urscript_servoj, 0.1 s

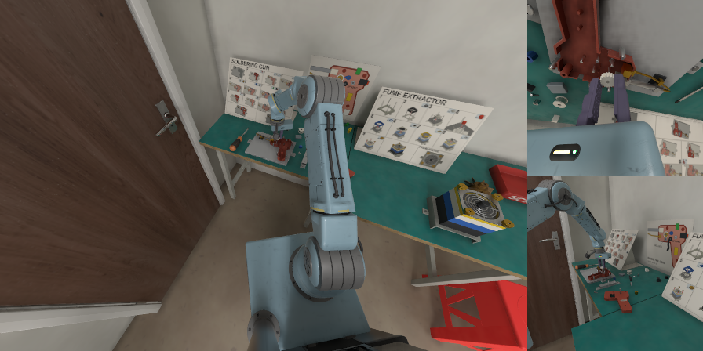R joints 7 54 14 77 -31 59 -4, 680 9 60, 0 -1 -100, 1 100 -1, 19. Torso joints 511. Head -9 55. Camera 12 174 688, 57 -9 -82, -15 -99 0
servoj([0.1179, 0.9471, 0.2432, 1.3421, -0.5406, 1.0371, -0.0701])
rq_move(186)
set_torso([0.511])
set_head([-0.1489, 0.9600])

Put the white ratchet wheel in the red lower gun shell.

servoj([0.1160, 0.9514, 0.2397, 1.3477, -0.5370, 1.0182, -0.0549])
rq_move(255)
